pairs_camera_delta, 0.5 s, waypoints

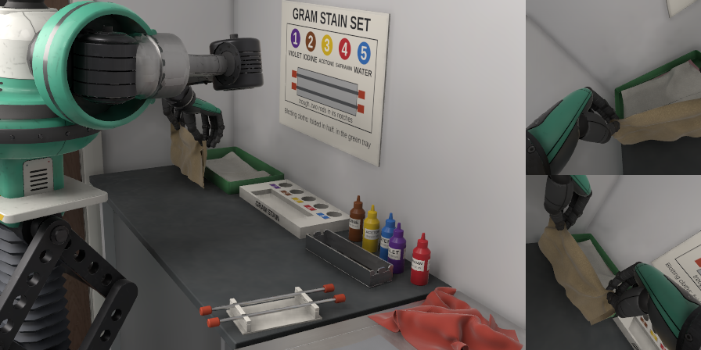R -149 -81 1702, 10 91 39, 61 -37 70, 0, tips 18 49 120, 24 60 125, 4 53 124, -12 52 122, -27 54 109. L -229 -135 1854, 12 92 36, -75 33 -58, 0, tips 14 -43 123, 17 -56 125, 4 -53 124, -13 -50 122, -28 -52 109. Base. Camera 1422, 1 -95 -31

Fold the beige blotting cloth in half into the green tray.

R: rotation rx=+0.0 ry=+0.0 rz=+0.1 thumb thumb_x=+1 thumb_y=+21 thumb_z=-12 index index_x=-4 index_y=-19 index_z=-8 middle middle_x=+0 middle_y=-5 middle_z=-3 ring ring_x=+0 ring_y=+0 ring_z=+0 little little_x=+0 little_y=+0 little_z=+0 | L: thumb thumb_x=+5 thumb_y=-29 thumb_z=-16 index index_x=+3 index_y=+18 index_z=-7 middle middle_x=+1 middle_y=+7 middle_z=-4 ring ring_x=+0 ring_y=-1 ring_z=+0 little little_x=+0 little_y=+0 little_z=+0 | base forward=+0 left=+0 turn_left=+0.0
